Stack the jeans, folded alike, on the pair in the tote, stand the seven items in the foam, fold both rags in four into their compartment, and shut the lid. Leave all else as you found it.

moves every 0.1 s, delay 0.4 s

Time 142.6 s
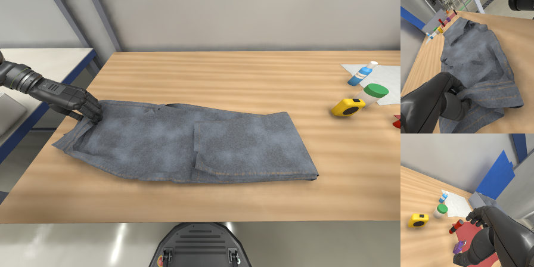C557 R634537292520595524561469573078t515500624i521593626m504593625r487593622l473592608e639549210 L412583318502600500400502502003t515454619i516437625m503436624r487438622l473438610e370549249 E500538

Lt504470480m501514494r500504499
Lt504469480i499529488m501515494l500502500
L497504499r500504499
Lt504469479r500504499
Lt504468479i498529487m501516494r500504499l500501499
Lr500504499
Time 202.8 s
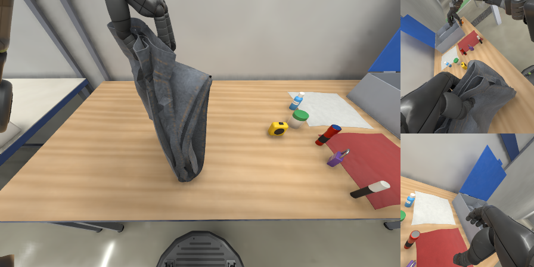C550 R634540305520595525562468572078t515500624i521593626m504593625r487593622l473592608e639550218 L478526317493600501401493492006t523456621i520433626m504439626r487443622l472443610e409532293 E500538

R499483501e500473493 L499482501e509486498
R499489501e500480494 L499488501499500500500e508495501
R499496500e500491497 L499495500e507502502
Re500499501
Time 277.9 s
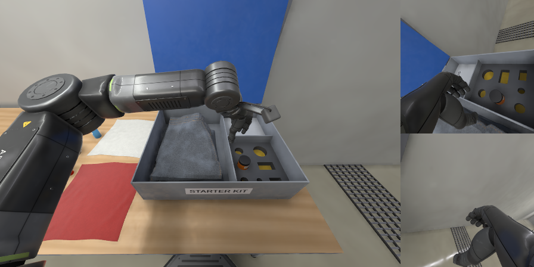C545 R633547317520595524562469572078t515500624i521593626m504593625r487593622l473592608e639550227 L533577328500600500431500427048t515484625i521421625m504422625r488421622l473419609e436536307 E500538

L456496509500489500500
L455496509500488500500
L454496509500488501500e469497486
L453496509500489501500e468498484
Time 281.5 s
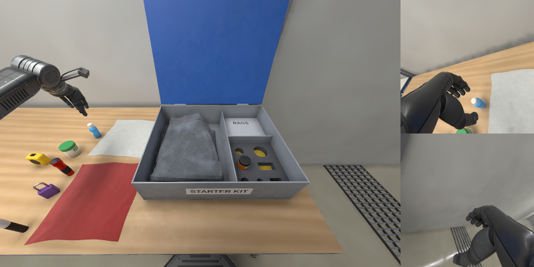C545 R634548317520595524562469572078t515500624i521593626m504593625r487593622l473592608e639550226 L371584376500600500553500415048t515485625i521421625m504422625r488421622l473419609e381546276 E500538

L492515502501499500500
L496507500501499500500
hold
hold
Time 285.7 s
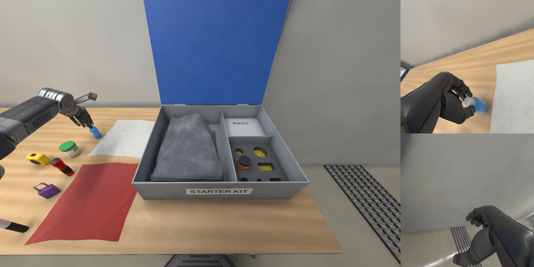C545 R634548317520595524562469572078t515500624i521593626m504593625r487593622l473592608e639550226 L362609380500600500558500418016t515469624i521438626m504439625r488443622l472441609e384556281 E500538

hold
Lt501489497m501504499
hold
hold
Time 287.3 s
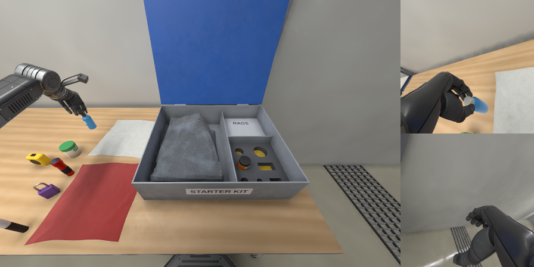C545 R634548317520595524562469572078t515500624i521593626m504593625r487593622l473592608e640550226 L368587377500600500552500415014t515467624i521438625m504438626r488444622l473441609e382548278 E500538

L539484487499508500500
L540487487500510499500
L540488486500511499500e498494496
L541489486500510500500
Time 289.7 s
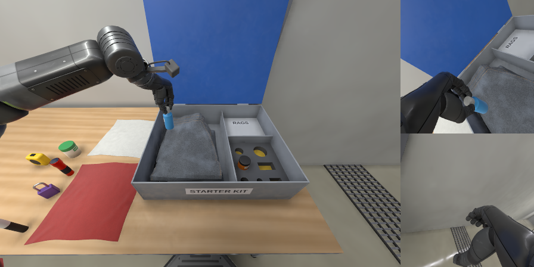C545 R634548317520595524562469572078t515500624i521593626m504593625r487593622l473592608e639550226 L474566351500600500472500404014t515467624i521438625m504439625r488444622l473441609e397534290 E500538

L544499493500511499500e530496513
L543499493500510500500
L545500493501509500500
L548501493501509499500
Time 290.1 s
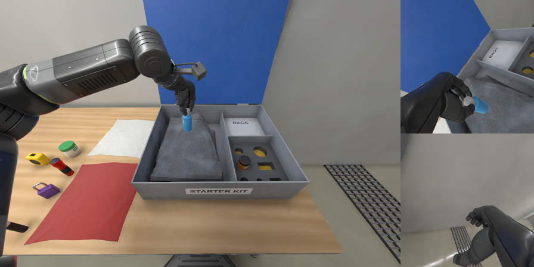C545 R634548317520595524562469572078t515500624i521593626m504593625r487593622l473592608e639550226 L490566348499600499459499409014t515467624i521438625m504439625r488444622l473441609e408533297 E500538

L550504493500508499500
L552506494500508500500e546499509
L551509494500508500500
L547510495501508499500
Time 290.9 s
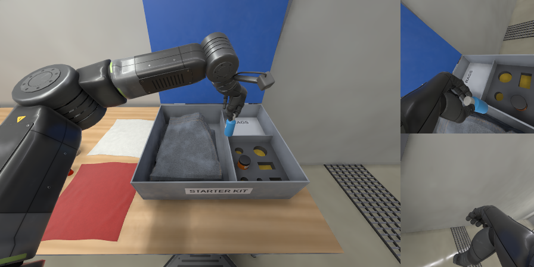C545 R633547316520595524562469572078t515500624i521593626m504593625r487593622l473592608e639550227 L532569343499600499436499423014t515467624i521438625m504439625r488444622l473441609e438532306 E500538

L505534499e504513502
L502534499e503514502
L501527499
L500520498
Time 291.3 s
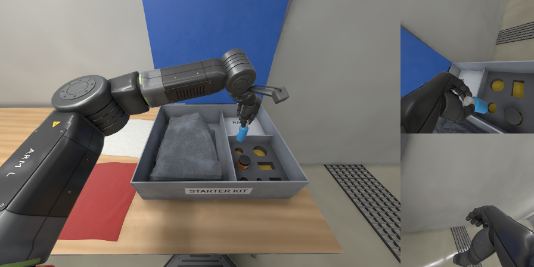C545 R633547316520595524562469572078t515500624i521593626m504593625r487593622l473592608e639550227 L543577342500600499429499429014t515467624i521438625m504439625r488444622l473441609e448537307 E500538

L499508499
hold
hold
hold
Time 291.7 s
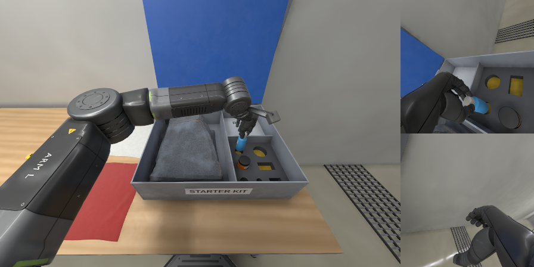C545 R633548317520595524562469572078t515500624i521593626m504593625r487593622l473592608e639550227 L545591342500600500429500429014t515467624i521438625m504439625r488444622l473441609e449544308 E500538

hold
hold
L498499499
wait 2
L499498499
hold
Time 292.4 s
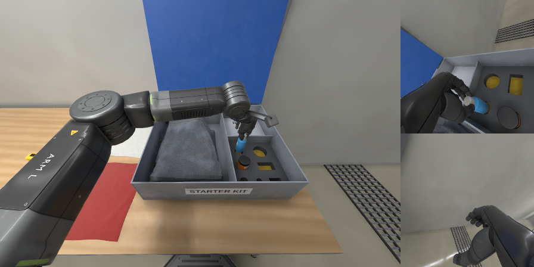C545 R633548317520595524562469572078t515500624i521593626m504593625r487593622l473592608e639550227 L545592342500600500429500429014t515467624i521438625m504439625r488444622l473441609e449545308 E500538

hold
L499500499
L500502499
L500504499
L500504499t500486496i500511497
L499505499
L499505499
L499505499
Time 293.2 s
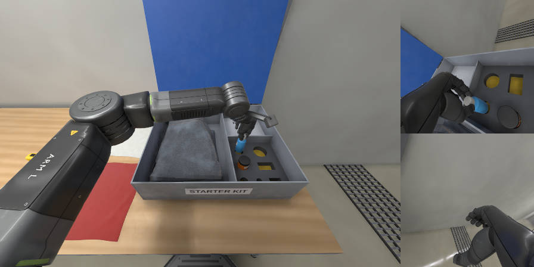C545 R633548317520595524562469572078t515500624i521593626m504593625r487593622l473592608e639550227 L545593342500600500429500429014t515467624i521438625m504439625r488444622l473441609e449545309 E500538

L499504499
L499504499t502484495i499509497
L499504499
L499505499
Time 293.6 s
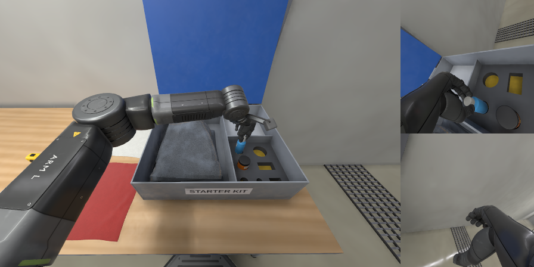C545 R633548317520595524562469572078t515500624i521593626m504593625r487593622l473592608e639550227 L545595342500600500429500429014t514468624i521439625m504439625r488444622l473441609e449547309 E500538

L499505499
L499505499
L499505499
L499505499
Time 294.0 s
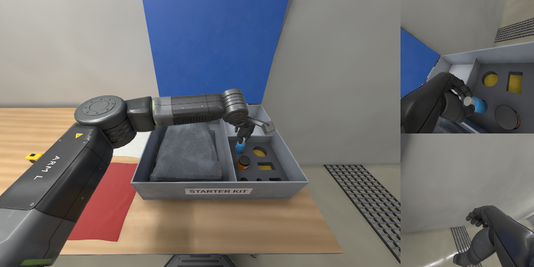C545 R633548317520595524562469572078t515500624i521593626m504593625r487593622l473592608e639550227 L545597342500600500429500429014t514468624i521439625m504439625r488444622l473441609e449548309 E500538

L499505499
L499505499500500501500
L499498499
L499498499500500500500
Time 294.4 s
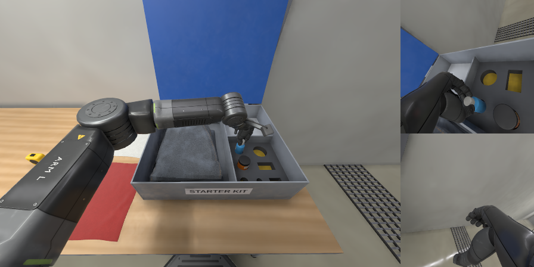C545 R633548317520595524562469572078t515500624i521593626m504593625r487593622l473592608e639550227 L545600342500600500429500429014t515468624i521439625m504439625r488444622l473441609e449550309 E500538

hold
hold
hold
hold
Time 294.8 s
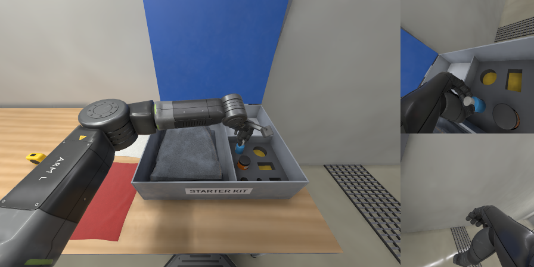C545 R633548317520595524562469572078t515500624i521593626m504593625r487593622l473592608e639550227 L545601343499600500429499429014t515468624i521439625m504439625r488444622l473441609e450550309 E500538

Lt501492498i500505499m500503499
Lt499500500i500501500m500501500
Lt500501500i500499500m500499500r500499500l500499500
L499499499500500501500t500501500i500498500m500498500r500498500l500498500
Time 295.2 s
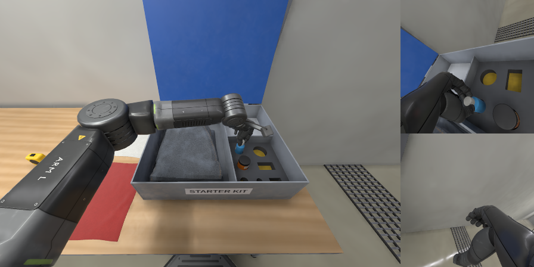C545 R633548317520595524562469572078t515500624i521593626m504593625r487593622l473592608e639550227 L545601342500600500429500429014t515468624i521439625m504439625r488444622l473441609e449550309 E500538

Lt500501500i500497500m500497500r500497500l500497500
Lt500502500i500497500m500497500r500496500l500496500
Lt500509500i500492500m500492500r500487500l500490500
Lt501510500i500491500m500491500r500486500l500489500
Ll500489500
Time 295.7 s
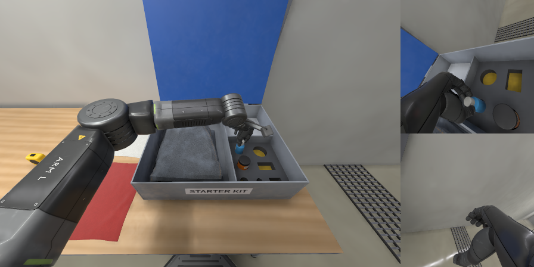C545 R633548317520595524562469572078t515500624i521593626m504593625r487593622l473592608e639550227 L545601342500600500429500429018t514470625i521437626m504438625r488443622l473441609e450550309 E500538

Lr500495500l500493500
Lt500501500
hold
hold
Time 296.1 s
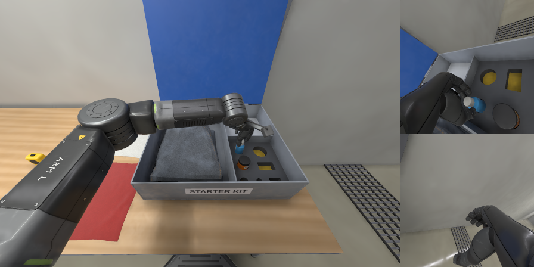C545 R633548317520595524562469572078t515500624i521593626m504593625r487593622l473592608e639550227 L545601342499600500429499429032t515477625i522430626m504430625r488431622l473431609e450550309 E500538

hold
L499492499500500499500t500501500i499499500m500499500r500498500l500499500
L499484499i499498500m500498500l500498500
L498474500t500507500i500493500m500493500r500492500l500493500
L495468499500499499500t500510500i500490500m500490500r500490500l500492500
L483465499500497499500
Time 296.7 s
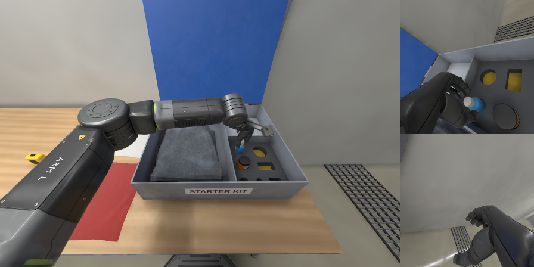C545 R633548317520595524562469572078t515500624i521593626m504593625r487593622l473592608e639550227 L545601342499600500429499429039t515480625i522426626m504427625r488427622l473425609e450550309 E500538

L469466499500495500500t500500499i500501500m500501500r500501500l499500500e475478497
L460475499500493500500t500503500i500498500m500498500r500498500l500496500
L458487499500492500500t500508500i500492500m500492500r500492500l500491499
L458496498500491500500t500513500i500487500m500487500r500487500l500488497
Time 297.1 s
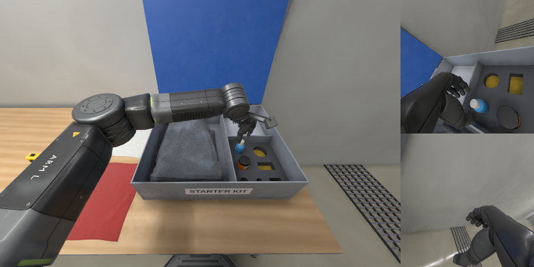C545 R633548317520595524562469572078t515500624i521593626m504593625r487593622l473592608e639550227 L545594342500600500429500429047t515484625i521422626m504422625r488422622l473420609e449546309 E500538

L458496499500490500500
L455496499500490500500
L453497499499490501500l500499500e465496490
L452497499499490501500e465495488
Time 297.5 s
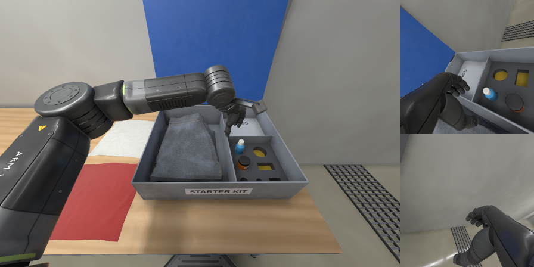C545 R633548317520595524562469572078t515500624i521593626m504593625r487593622l473592608e639550227 L530582343501600500436501423061t515491625i521415626m504416625r488415622l472412609e436540308 E500538

L452497498500490500500e465497486
L451498498500490500500e464499484
L450498499500490500500
L449498499500490501500
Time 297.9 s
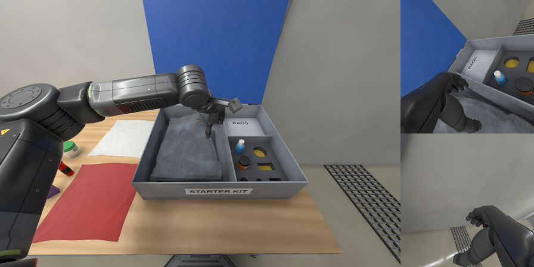C545 R633548317520595524562469572078t515500624i521593626m504593625r487593622l473592608e639550226 L515581342501600500446501416080t515500624i521406626m504406625r488405622l472404607e421539304 E500538

L449497500500490500500
L449498500500491500500
L449499500499491500500e469501475
L449499500499490501500
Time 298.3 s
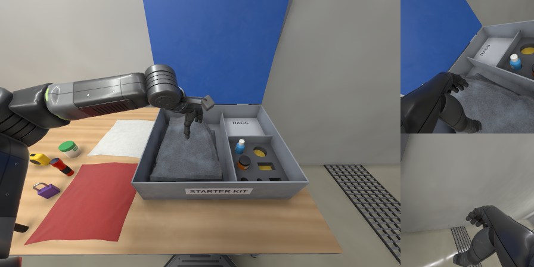C545 R634548317520595524562469572078t515500624i521593626m504593625r487593622l473592608e639550226 L493581342501600500460501408080t515501624i521406626m504406625r488405622l472405607e406539298 E500538

L450498500500490501500
L450500500500490500500
L449499501500490500500
L450500502500490500500
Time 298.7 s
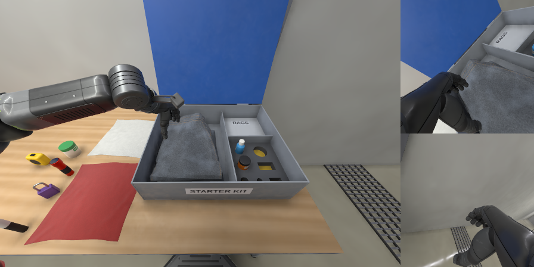C545 R634548317520595524562469572078t515500624i521593626m504593625r487593622l473592608e639550226 L475580342501600501472501404080t515501624i521406626m504406625r488405622l472405607e392540288 E500538

L451499502500490500500
L452500502500490500500e484501475
L451500503500489501500
L450501503500489501500
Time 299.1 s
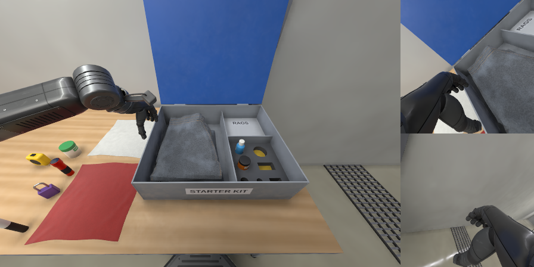C545 R634548317520595524562469572078t515500624i521593626m504593625r487593622l473592608e639550226 L453580343501600500487500401080t515501624i521406626m504406625r488405622l472405607e382543277 E500538

L451502503500490500500
L450503503500490500500
L450504503500490500500
L450504503500489500500
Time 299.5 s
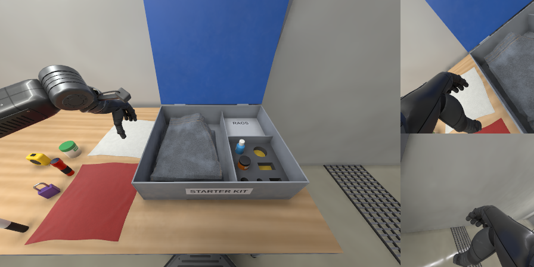C545 R634548317520595524562469572078t515500624i521593626m504593625r487593622l473592608e639550226 L433580344500600500502500400080t515501624i521406626m504406625r488405622l472405607e374544267 E500538

L452504504500490500500
L451505504500490501500
L452506504500490501500
L453506503500489500500
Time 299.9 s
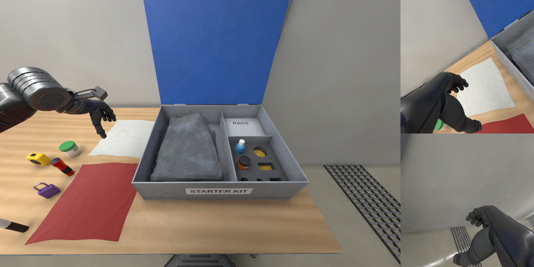C545 R634548317520595524562469572078t515500624i521593626m504593625r487593622l473592608e639550226 L412582345500600500517500401080t515501624i521406626m504406625r488405622l472405607e370547258 E500538

L454507503500489500500
L455508504500490500500
L456508504501490501500e498499496
L458509504501490501500
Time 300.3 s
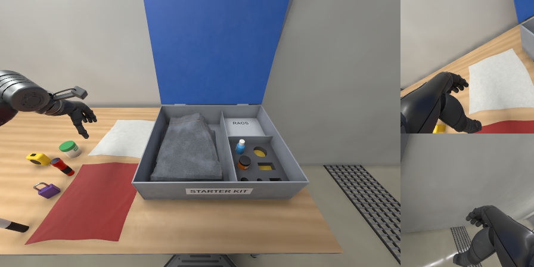C545 R634548317520595524562469572078t515500624i521593626m504593625r487593622l473592608e639550226 L395584347500600500529500404080t515501624i521406626m504406625r488405622l472405607e368549252 E500538

L459511503500491500500
L461519503500493500500
L464525503500494500500
L469528503500495501500
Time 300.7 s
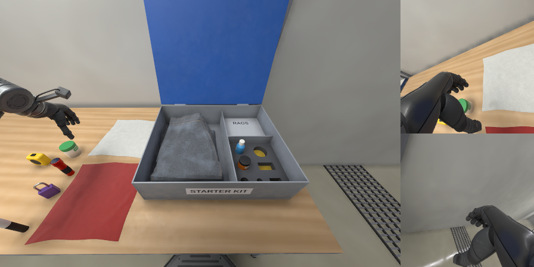C545 R634548317520595524562469572078t515500624i521593626m504593625r487593622l473592608e640550226 L375587348501600500544500410080t515501624i521406626m504406625r488405622l472405607e367550250 E500538

L475526503500496501500
L482519502
L488513501501498500500
L494506500
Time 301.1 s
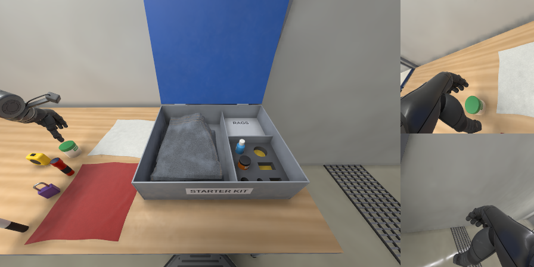C545 R634547317520595524562469572078t515500624i521593626m504593625r487593622l473592608e640550226 L358594350501600500554500416080t515501624i521406626m504406625r488405622l472405607e367551250 E500538

hold
hold
hold
hold
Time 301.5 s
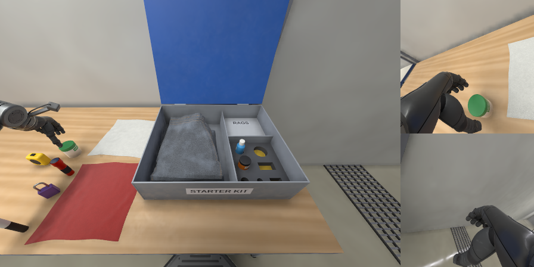C545 R634547317520595524562469572078t515500624i521593626m504593625r487593622l473592608e640550226 L350603351500600500557500418080t515501624i521406626m504406625r488405622l472405607e368553251 E500538

hold
L501499500
L502500500
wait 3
L500503500t500498500i500499500r500502500l500501501
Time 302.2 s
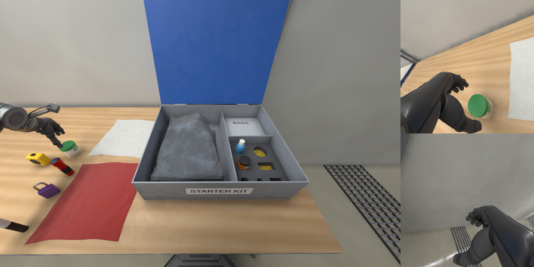C545 R634547317520595524562469572078t515500624i521593626m504593625r487593622l473592608e640550226 L350604351500600501558501418080t515501624i521406626m504406625r488405622l472405607e368553251 E500538

L500507500499500500500t500493501i500501500m500502500
L500512500t500498500r500501500
L500514501t500496500i500501500m500501500r500501500
L500515500t500491500i500504500m500503500
L500515500t500502500i500501500m500501500
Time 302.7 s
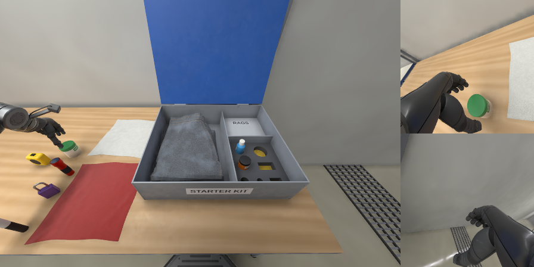C545 R634547317520595524562469572078t515500624i521593626m504593625r487593622l473592608e640550226 L350604351500600501557501418080t515501624i521406626m504406625r488405622l472405607e368553251 E500538

L500512500m500499500
L500509500m500499500
L500504500m500499500
hold
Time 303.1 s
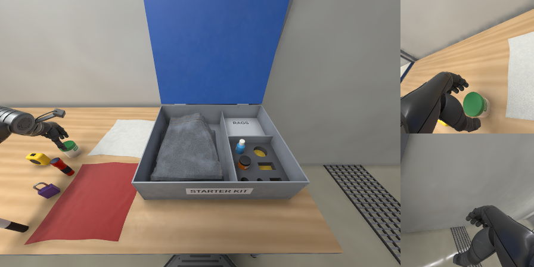C545 R634547317520595524562469572078t515500624i521593626m504593625r487593622l473592608e640550226 L350609351500600500557500418074t515496625i521407626m504408625r488407622l472406607e368555252 E500538

hold
hold
Lt500496500i500503500m500505500r500504500l500510502
hold
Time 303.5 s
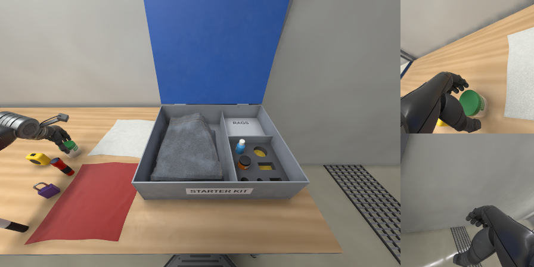C545 R634547317520595524562469572078t515500624i521593626m504593625r487593622l473592608e640550226 L350614351500600500558500418076t515498625i521408626m504408625r488407622l472406607e368555252 E500538

Lt500496500m500505500r500504500l500509501
Lt500496500i500503500m500505500r500504500l500506500
Lt500496500m500505500r500504500l500505500
Lt500496500i500503500m500505500r500505500l500505500
L501500500t500496500i500503500m500505500r500505500l500505500
Lt500496500i500503500m500505500r500505500l500505500
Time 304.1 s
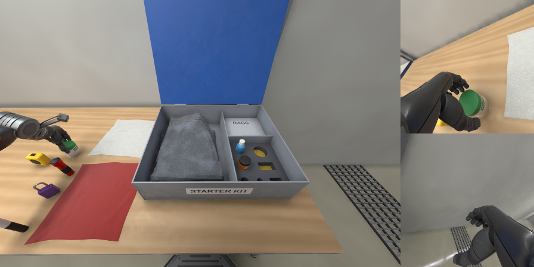C545 R634547317520595524562469572078t515500624i521593626m504593625r487593622l473592608e640550226 L350614351500600500558500418069t515495625i521410626m504412625r488411622l473416609e368555252 E500538

Lt500496500i500503500m500505500r500505500l500505500
L500499500t500496500i500503500m500505500r500505500l500505500
Lt500501500i500504500m500500499r500505500l500505500
Lm500499500r500505500l500505500
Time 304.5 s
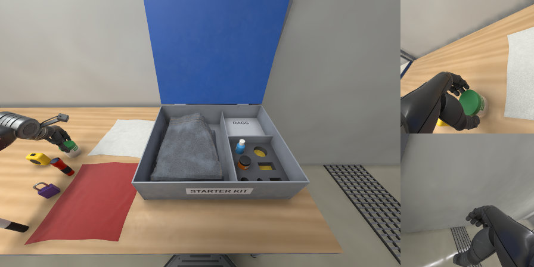C545 R634547317520595524562469572078t515500624i521593626m504593625r487593622l473592608e640550226 L350614351500600500558500418060t515491625i521414626m504418625r488417622l473422609e368555252 E500538

Li500504500r500505500l500505500
Li500505500r500505500l500505500
Li500505500r500506500l500505500
Lt500498500i500501500m500501500r500499500l499498500
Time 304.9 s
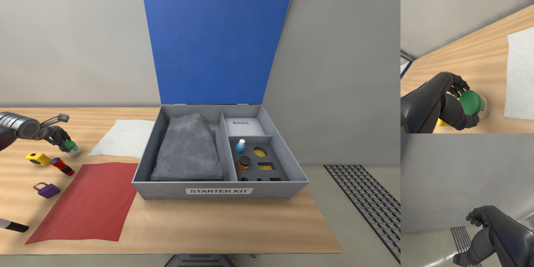C545 R634547317520595524562469572078t515500624i521593626m504593625r487593622l473592608e640550226 L350615351500600500558500418055t515489625i521418626m504422626r488423622l473428609e368555252 E500538

Lt500490499i500503499m500503499l500490500
Lt501482498i500507499m500505499
Lt501478497i500511498m500505499
Lt501480497m500506499
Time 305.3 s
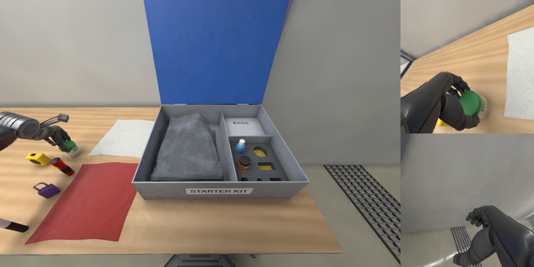C545 R634547317520595524562469572078t515500624i521593626m504593625r487593622l473592608e640550226 L350615351500600500558500418054t515490625i521422626m504420626r488429622l473435609e368555252 E500538

Lt501479497i499514498m500509499r500503500l500502500
hold
hold
hold
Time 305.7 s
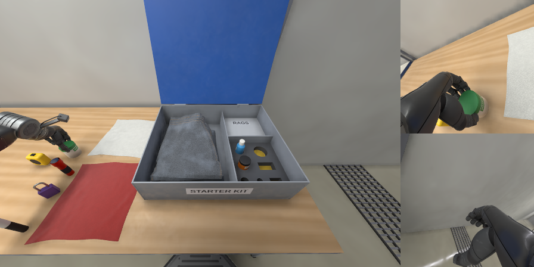C545 R634547317520595524562469572078t515500624i521593626m504593625r487593622l473592608e640550226 L350615351500600500558500418050t515486624i521422626m504421625r488426622l473425609e368556252 E500538

L500492500
L500484500
L501474500
L502467499e499490499
L505463499500501501500
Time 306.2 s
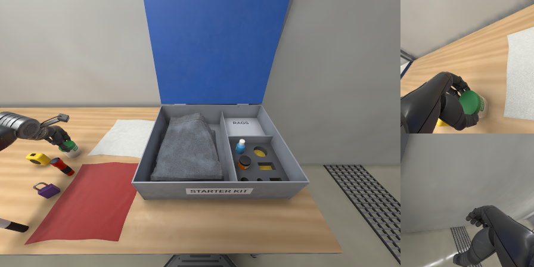C545 R634547317520595524562469572078t515500624i521593626m504593625r487593622l473592608e640550226 L350614351500600500558500418050t515487624i521422626m504422626r488429622l473427609e368555252 E500538

L509462499500502501500
L518464499499504500500
L527465498500505500500
L537468498500506500500
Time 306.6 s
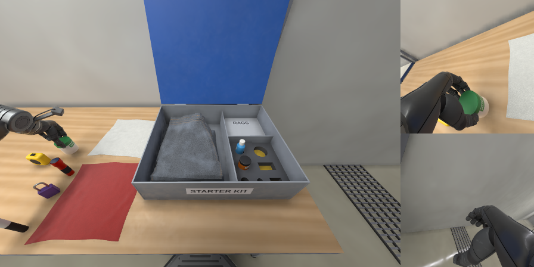C545 R634547317520595524562469572078t515500624i521593626m504593625r487593622l473592608e640550226 L350606351500600500558500418050t515487624i521423626m503422626r488429622l473427609e368553252 E500538

L541471497500506500500
L544476497499506500500
L543481497500506500500
L542486498500508500500
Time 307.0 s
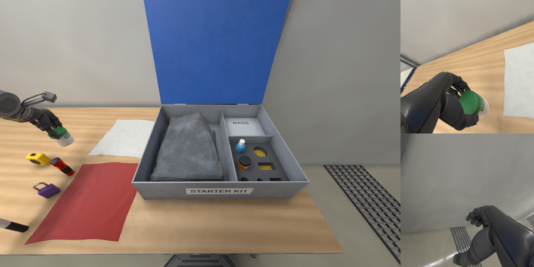C545 R634547317520595524562469572078t515500624i521593626m504593625r487593622l473592608e640550226 L357591350500600500553500415050t515487624i521423626m503422626r488429622l473427609e368550251 E500538

L541488498500509499500e501493505
L542489498499510499500
L542489497499509500500
L543491497500510500500
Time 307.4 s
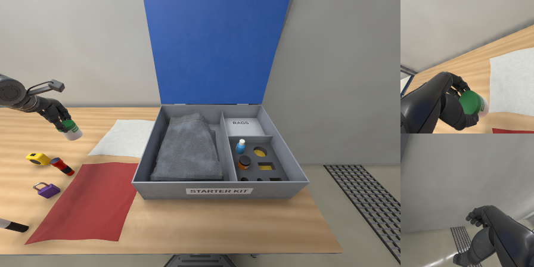C545 R634547317520595524562469572078t515500624i521593626m504593625r487593622l473592608e640550226 L374582349499600500546500411050t515487624i521423626m503422626r488429622l473427609e368549252 E500538

L544491498500510500500
L544492497500509499500
L546493497500510499500
L546494497500510500500e507492516
